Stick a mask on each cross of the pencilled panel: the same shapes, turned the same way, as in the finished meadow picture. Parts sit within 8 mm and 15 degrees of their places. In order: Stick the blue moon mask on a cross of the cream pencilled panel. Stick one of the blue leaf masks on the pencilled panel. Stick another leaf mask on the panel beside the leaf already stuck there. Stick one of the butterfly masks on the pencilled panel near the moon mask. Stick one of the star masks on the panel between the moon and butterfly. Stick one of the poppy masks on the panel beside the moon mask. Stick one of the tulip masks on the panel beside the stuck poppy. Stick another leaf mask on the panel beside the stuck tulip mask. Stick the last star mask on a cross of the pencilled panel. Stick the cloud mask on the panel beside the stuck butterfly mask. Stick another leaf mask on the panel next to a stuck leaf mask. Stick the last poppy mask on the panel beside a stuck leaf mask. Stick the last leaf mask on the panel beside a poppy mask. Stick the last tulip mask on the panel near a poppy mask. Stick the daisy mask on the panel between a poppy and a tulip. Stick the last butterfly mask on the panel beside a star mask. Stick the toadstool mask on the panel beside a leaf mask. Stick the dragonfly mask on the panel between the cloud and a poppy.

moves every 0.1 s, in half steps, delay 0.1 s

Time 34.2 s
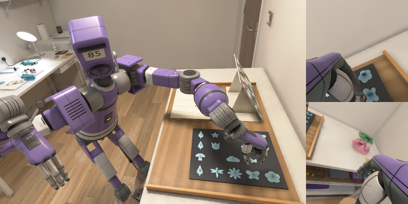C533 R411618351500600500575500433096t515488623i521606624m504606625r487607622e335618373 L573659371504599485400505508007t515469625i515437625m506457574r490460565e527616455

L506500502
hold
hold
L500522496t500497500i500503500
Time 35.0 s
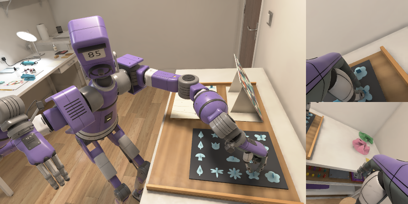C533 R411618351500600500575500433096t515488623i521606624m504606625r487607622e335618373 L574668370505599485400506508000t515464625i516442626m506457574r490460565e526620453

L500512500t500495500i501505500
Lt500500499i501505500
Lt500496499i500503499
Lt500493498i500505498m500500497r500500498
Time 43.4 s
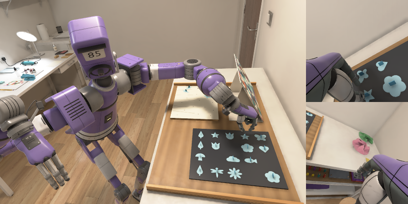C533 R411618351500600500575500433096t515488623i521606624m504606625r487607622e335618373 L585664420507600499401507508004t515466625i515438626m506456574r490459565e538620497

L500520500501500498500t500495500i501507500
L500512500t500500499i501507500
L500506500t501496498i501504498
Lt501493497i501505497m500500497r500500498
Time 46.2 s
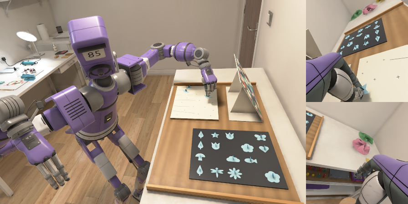C533 R411618351500600500575500433096t515488623i521606624m504606625r487607622e335618373 L560657500501600492485508599000t515460624i517448625m506456566r490458559e497615564

L557502589499536502500
L551502563502524501500
L532500534
L513500511502504501500
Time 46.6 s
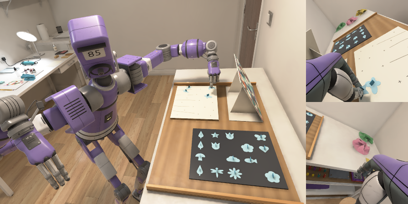C533 R411618351500600500575500433096t515488623i521606624m504606625r487607622e335617373 L571657517498600492508508599000t515460624i517448625m506456566r490458559e506615558

L503500503
hold
L502502501
L501522503503496499500
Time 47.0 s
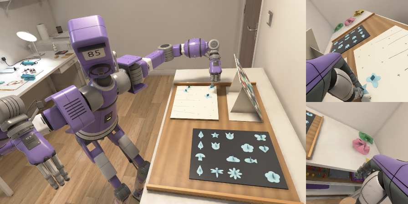C533 R411618351500600500575500433096t515488623i521606624m504606625r487607622e335617373 L572657518498600492509508599000t515460624i517448625m506456566r490458559e507615557

L500544504503494499500
L499546504500496500500
L500536500
L500526500
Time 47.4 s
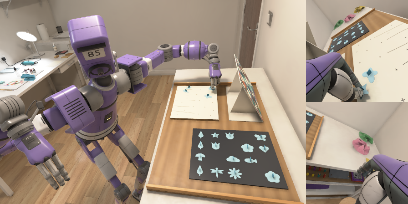C533 R411618351500600500575500433096t515488623i521606624m504606625r487607622e335617373 L572664518498600493506507600000t515460624i517448625m506456566r490458559e506615558

L500518500
hold
hold
hold
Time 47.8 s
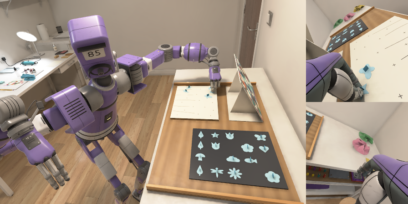C533 R411618351500600500575500433096t515488623i521606624m504606625r487607622e335617373 L572668518498600493506507600000t515460624i517448625m506456566r490458559e506615558

hold
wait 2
L498500499
hold
hold
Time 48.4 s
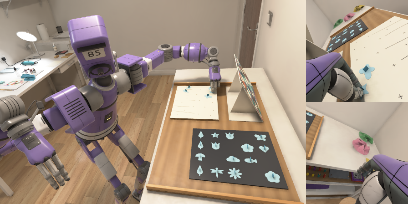C533 R411618351500600500575500433096t515488623i521606624m504606625r487607622e335617373 L571668518499600493506507600000t515460624i517448625m506456566r490458559e506615558

hold
hold
L500502500
hold
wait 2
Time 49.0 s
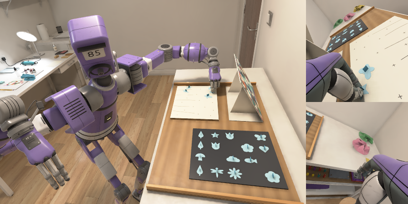C533 R411618351500600500575500433096t515488623i521606624m504606625r487607622e335617373 L571668518499600493506507600000t515460624i517447625m506456566r490458559e506615558

Lt500498499i500502499
L500498500t499500500i500501500
Lt500501500i500499500
Lt500502500i500498500
Lt501502500i500498500
Lt500503500i499497500
L500494500t500506500i499494500m500500502r500501503
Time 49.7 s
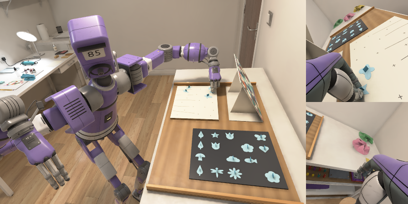C533 R411618351500600500575500433096t515488623i521606624m504606625r487607622e335617373 L571668518499600493506507600000t515462624i517446625m506456566r490458559e506615558

L500486500t500506500i499493500m500500505r500501505
L500472500m500500505r500501505
L500460496500498500500i499497501m500500505r500501504
L495460474500490500500m500500502
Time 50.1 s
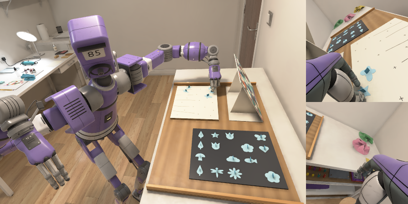C533 R411618351500600500575500433096t515488623i521606624m504606625r487607622e335617373 L571664518499600493506507600005t515468624i516439625m506456571r490459563e506615558

L490468449500482500500i500499500m500500502
L483478418500470500500e479506515
L481488396500460500500
L481494383500454500500
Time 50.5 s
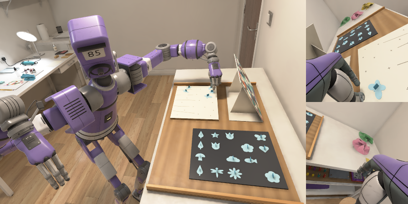C533 R411618351500600500575500433096t515488623i521606624m504606625r487607622e335618373 L569657505500600493489507599007t515469624i516438625m506456574r490460565e502615561

L485500378500454500500
L491502376498454499500
L495502376498452499500
L499500377498452499500
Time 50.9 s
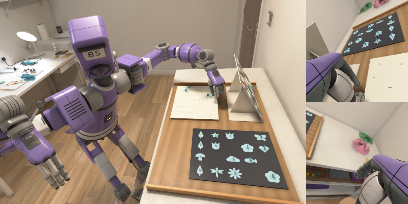C533 R411618351500600500575500433096t515488623i521606624m504606625r487607622e335617373 L566657483502600494460506592007t515469624i516437625m506456574r490460565e505614559

L504500375498452499500
L510502375498452499500
L515502379501452498500
L520500379501452498500
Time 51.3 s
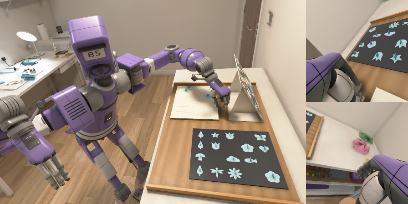C533 R411618351500600499575500433096t515488623i521606624m504606625r487607622e335618373 L567657457504600494432507573007t515469624i516437625m506456574r490460565e519615546

L525500383501452498500e572506371
L527502382500452500500e561500361
L532500379501452498500
L538504382501452498500
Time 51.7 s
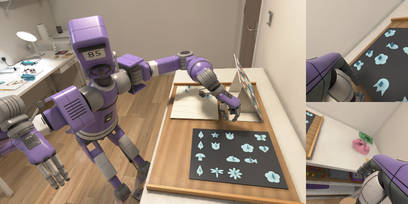C533 R411618351500600499575500433096t515488623i521606624m504606625r487607622e336618372 L572657428506600496409507541007t515469624i516437625m506456574r490460565e537617510

L539504389501454498500
L533510412501464498500
L525512437501474498500
L515510467500484500500
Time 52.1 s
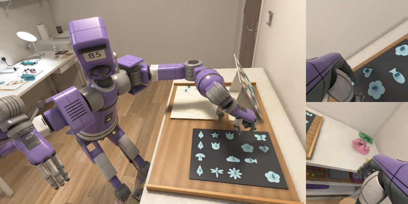C533 R411618351500600499575500433096t515488623i521606624m504606625r487607622e336618372 L579658406508600498401508513007t515469624i516437625m506456574r490460565e537618483

L506504490
L502500501
hold
hold
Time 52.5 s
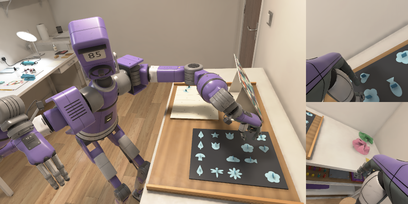C533 R411618351500600500575500433096t515488623i521606624m504606625r487607622e336618373 L581659403508600499401508508007t515469624i516437625m506456574r490460565e537618480

hold
L502502501
hold
L502502501
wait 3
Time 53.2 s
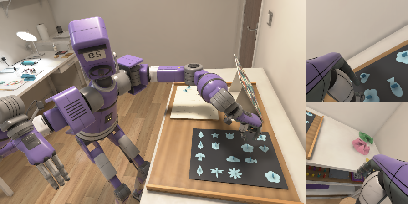C533 R411618351500600500575500433096t515488623i521606624m504606625r487607622e336618373 L581659403508600499401508508007t515469624i516437625m506456574r490460565e537618480

L500522500t500496500i500503500e499506504
L498544499e499510504
L500548500t500496500i500503500e499514504
L500536500t500496500i500503500e499516504
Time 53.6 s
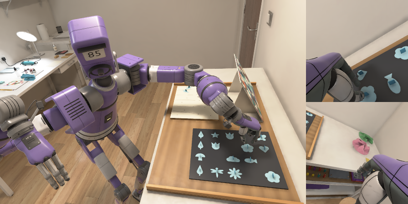C533 R411618351500600500575500433096t515488623i521606624m504606625r487607622e335618373 L581665403508600499401508508002t515466624i516440625m506456574r490460565e537619481

L500520500i500503500
L500510500t500497500i500504500
L500504500t500501500i500504500
L500502500i500504500
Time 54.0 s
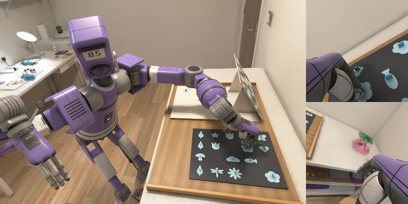C533 R411618351500600500575500433096t515488623i521606624m504606625r487607622e335618373 L581669403507600499401508508000t515463624i516444625m506456574r490460565e537622481

Li500504500
Lt500499500
Lt501494499i501504499m500500499r500500499
Lt500498500i500502500m500500501r500500501
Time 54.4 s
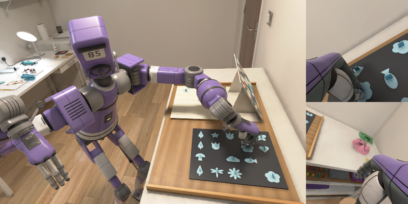C533 R411618351500600500575500433096t515488623i521606624m504606625r487607622e335618373 L581669403507600499401508508000t515463624i517448625m506456574r490460565e537622481

hold
L500498500t500496499i501505498m500500499r500500499
L500492500t501495498i501507497m500500497r500500497
L499484502t501493498
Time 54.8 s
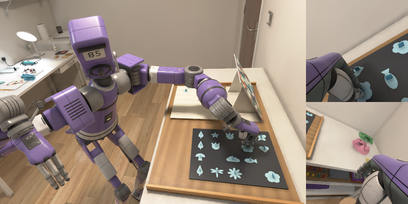C533 R411618351500600500575500433096t515488623i521606624m504606625r487607622e335618373 L581669403508600499401508508000t515462624i517450625m506456573r490460564e537622481

L494468515500506500500m500500497r500500497
L488454536500514500500m500500497r500500497
L478452567500524500500i501506498m500500497
L468458593500534500500m500500497r500499497
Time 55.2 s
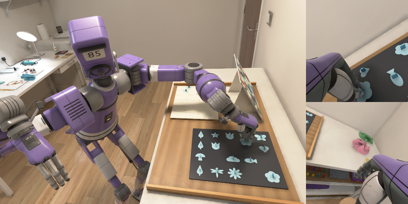C533 R411618351500600500575500433096t515488623i521606624m504606625r487607622e335618373 L579660411508600498402508518000t515461624i517449625m506456569r490460561e538619492

L463476610499540502500
L465492617499542502500m500500497e471490650
L466500620501542503500e454490650
Re501502498 L465500622501544503500
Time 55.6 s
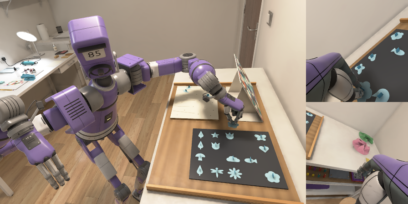C533 R411618351500600500575500433096t515488623i521606624m504606625r487607622e335617373 L571657435507600496412508546000t515461624i517449625m506456566r490459559e533617523

L467502622499544502500
L470502621499544502500
L473498623499544502500
L476500622499544502500
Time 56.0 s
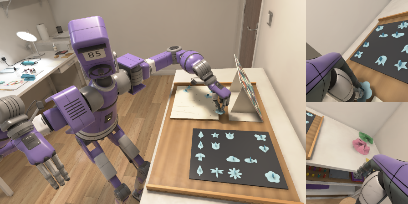C533 R411618351500600500575500433096t515488623i521606624m504606625r487607622e335618373 L565657461505600494431508572000t515461624i517449625m507456565r490459559e515615550

L476500626499546502500e405490577
L479500625499544502500e415502559
L482500622499544502500e427508544
L485500625500544500500e443508529
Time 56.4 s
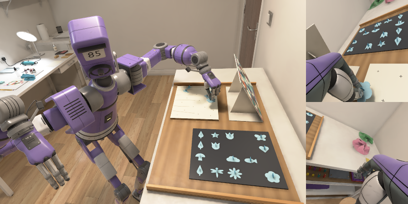C533 R411618351500600500575500433096t515488623i521606624m504606625r487607622e335618373 L560657487503600493457508590000t515461624i517449625m507456565r490459559e497614564

L488498624500544500500e458510520
L488500624501544503500e471514512
L490500625501544503500
L493502622499542502500
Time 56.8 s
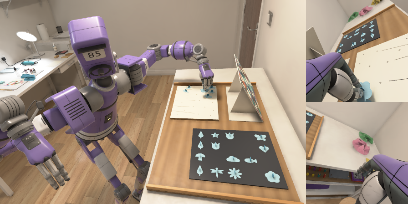C533 R411618351500600500575500433096t515488623i521606624m504606625r487607622e335618373 L557657514500600492488508599000t515461624i517449625m507456565r490459559e489616567

L495500601500536500500
L495500578502528501500
L499500540502516501500
L500500515
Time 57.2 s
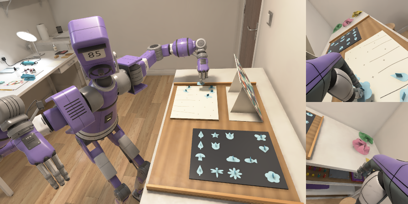C533 R411618351500600500575500433096t515488623i521606624m504606625r487607622e335618373 L556657531499600492508508599000t515461624i517449625m507456565r490459559e491616566

hold
hold
L502524501502498501500
L502548501
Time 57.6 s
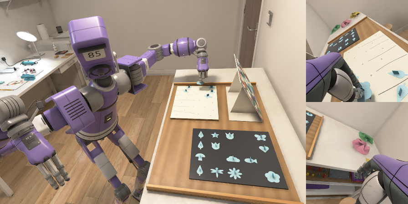C533 R411618351500600500575500433096t515488623i521606624m504606625r487607622e335618373 L556658531499600493508507599000t515461624i517449625m507456565r490459559e491616566

L501548503
L499536502
L500526500
L500516500
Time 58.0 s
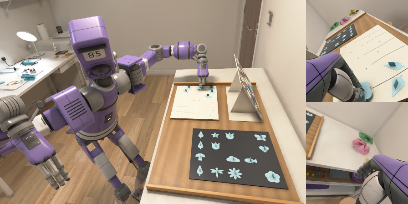C533 R411618351500600500575500433096t515488623i521606624m504606625r487607622e335618373 L557667531498600493508507599000t515461624i517449625m507456565r490459559e491617566

L500508500
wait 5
L498500499
hold
hold
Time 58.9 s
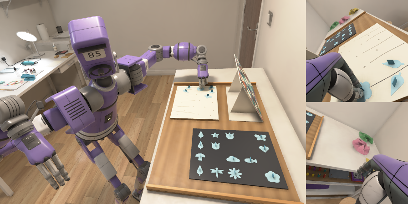C533 R411618351500600500575500433096t515488623i521606624m504606625r487607622e335618373 L556668531499600493508507599000t515461624i517449625m507456565r490459559e491617566

hold
L498502499
hold
L500502500
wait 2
Lt501496499i501504499r500499499
L498500499t500499500i500502500r500499500
Lt500501500i500499500r500501500
L500500500t500501500r500501501
Lt501502500i500497500
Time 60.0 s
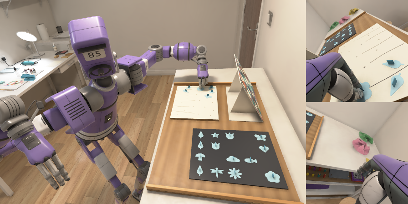C533 R411618351500600500575500433096t515488623i521606624m504606625r487607622e335618373 L556668531499600493508507599000t514463624i517450625m507456565r490459559e491617566

Lt501502500i499494501
L499494502t500505500i498489500m500500501r500500501
L499486502t500506500i497482500m500500505r500500504
L500472500t500504500i499490499m500500506r500501505
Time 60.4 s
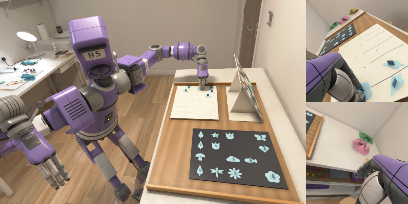C533 R411618351500600500575500433096t515488623i521606624m504606625r487607622e335618373 L556666531499600493508507599004t514468624i516441626m507456567r490459560e491617567

L501460496500498500500i500496500m500500502r500501505
L502462479499486502500i500502500m500500502r500500503e492502503
L505470461500474500500m500500502
L507478438500460500500
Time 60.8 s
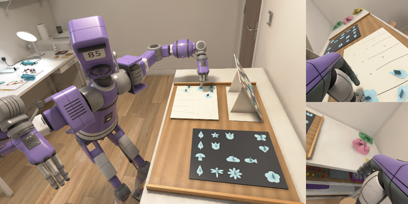C533 R411618351500600500575500433096t515488623i521606624m504606625r487607622e335618373 L557660528499600493501507600008t515470624i515437626m507456571r490460565e490617567

L510484420500450500500m500500502
L510492409498446499500m500500502
L511498406500444500500
L513502400500444500500e513480494
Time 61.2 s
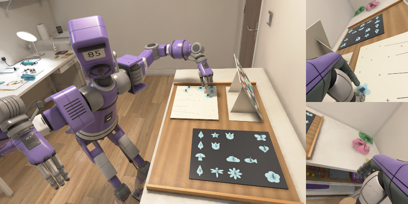C533 R411618351500600500575500433096t515488623i521606624m504606625r487607622e335618373 L559657509501600494461506592008t515470624i515437625m507456574r490460566e486614568

L513502396499444497500e529482488
L512500393499446497500
L512500389501448498500
L512502382500448500500
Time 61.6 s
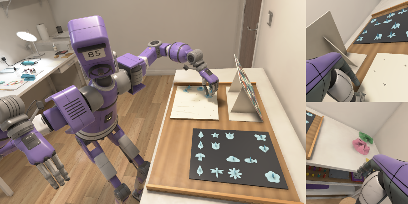C533 R411618351500600499575500433096t515488623i521606624m504606625r487607622e335618373 L561657486504600496428506570008t515470624i515437625m507456574r490460566e496610564

L516500377498448499500
L517500375499450497500
L516500377499454497500
L516500377499458497500
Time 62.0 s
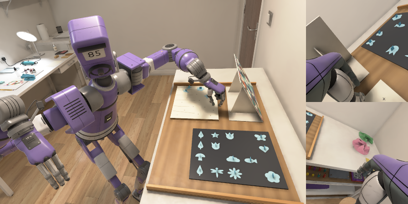C533 R411618351500600499575500433096t515488623i521606624m504606625r487607622e335618373 L564657460506600497409507540008t515470624i515437625m507456574r490460566e520616545

L515500379501462498500e589526361
L515502379501466498500
L515502379501470498500
L512508399500478500500
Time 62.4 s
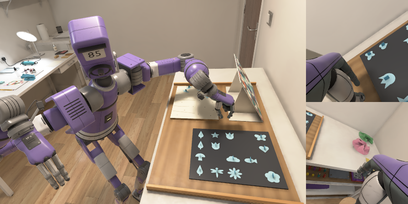C533 R411618351500600499575500433096t515488623i521606624m504606625r487607622e335618373 L568657434507600498401507515008t515470624i515437625m507456574r490460566e536621514

L507510423500486500500
L503508458
L501504486501498498500
hold
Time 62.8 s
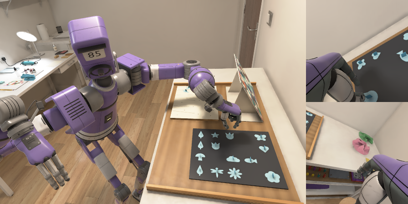C533 R411618351500600499575500433096t515488623i521606624m504606625r487607622e335618373 L569659423507600499401507509008t515470624i515437625m507456574r490460566e538622502

hold
L499524502t500498500i500502500
L500546500498500499500t500495500i500505500
L500548500e498514506
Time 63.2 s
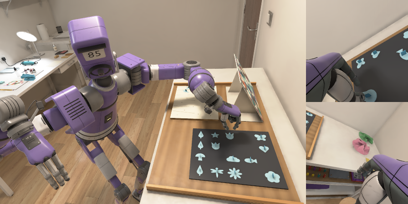C533 R411618351500600500575500433096t515488623i521606624m504606625r487607622e335618373 L569662423508600499401508508006t515469624i515438626m507456574r490460566e538623501

L500536500t500495500i500505500
L500520500t500495500i500505500
L500512500t500495500i501506500
Lt500495500i501506500
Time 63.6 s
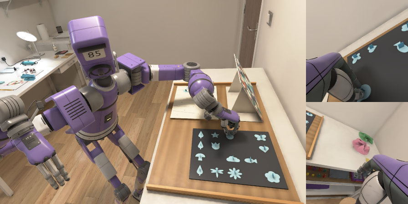C533 R411618351500600500575500433096t515488623i521606624m504606625r487607622e335618373 L569669423508600499401508508000t515462625i516445626m507456574r490460566e537626502

Lt501498499i501503499
Lt501494497i501505497m500500498r500500498
Li501504498m500500497r500500497
Lt501489497i501506498m500500497r500500497
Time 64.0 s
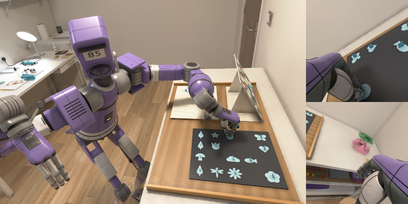C533 R411618351500600500575500433096t515488623i521606624m504606625r487607622e335618373 L569669423508600498401508508000t515462624i517450625m507456573r490460564e537626502

Lt501489498m500500497r500500497
Lm500500497r500500497
L500498500m500500497r500500497
L500492500
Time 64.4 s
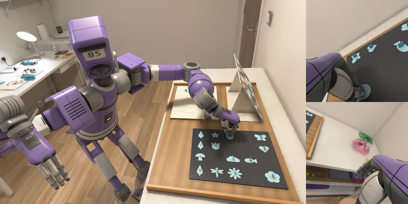C533 R411618351500600500575500433096t515488623i521606624m504606625r487607622e335618373 L569669423508600498401508508000t515461625i517450625m507456568r490460560e537626502

L499484502500502500500m500500497r500499498
L496470516499506502500
L493458534499514502500
L487450561500524500500
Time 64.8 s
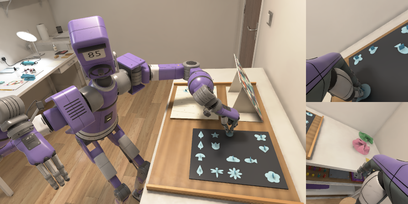C533 R411618351500600500575500433096t515488623i521606624m504606625r487607622e335618373 L568663427507600498401507513000t515461625i517450625m507456565r490459558e537624507

L481456587500534500500
L476474605500542500500
L474492610500544500500
L473498612499544502500
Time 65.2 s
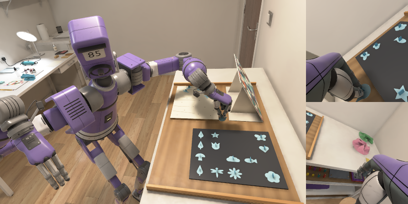C533 R411618351500600500575500433096t515488623i521606624m504606625r487607622e335618373 L564657445508600496408508537000t515461625i517450625m507456565r490459558e531620527

L475502613501546503500
L475500613499546502500
L475500613499546502500e390470590
L475500613499544502500e392482572
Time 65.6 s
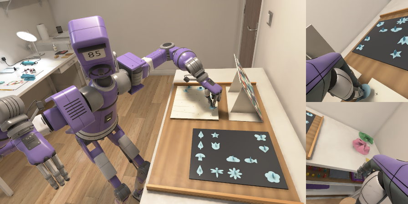C533 R411618351500600500575500433096t515488623i521606624m504606625r487607622e335618373 L558657472505600495428508569000t515461625i517450625m507456565r490459558e505611559

L475500613499544502500
L475502613499544502500
L476500615499546502500
L476500615499546502500e443524520
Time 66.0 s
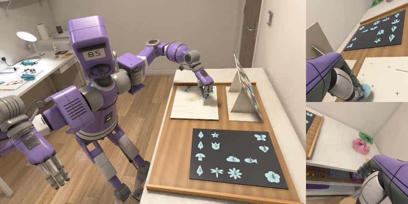C533 R411618351500600500575500433096t515488623i521606624m504606625r487607622e335618373 L552657496503600493454508588000t515461625i517450625m507456565r490459558e485609568

L476502611499546502500e458530514
L478502588499538502500
L484500569501530503500
L492500538501516503500
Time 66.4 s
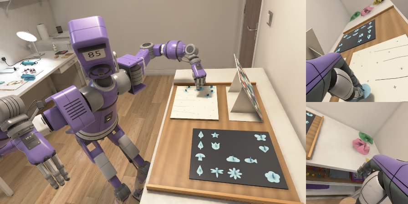C533 R411618351500600500575500433096t515488623i521606624m504606625r487607622e335618373 L548657515501600492480508598000t515461625i517450625m507456565r490459558e478614571

hold
hold
L500500500
L499504502
